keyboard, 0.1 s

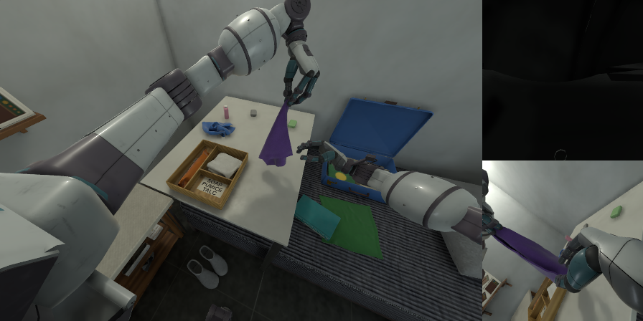R 268 501 485, -100 7 -3, -3 0 100, 28, tips 21 34 153, 30 82 155, 6 82 155. L 174 282 530, -20 97 -17, -65 0 76, 0, tips 21 -47 154, 31 -63 155, 7 -61 154. Base. Head 22 49. Camera 688, 0 75 66, 100 0 0

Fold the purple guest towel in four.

R> a6
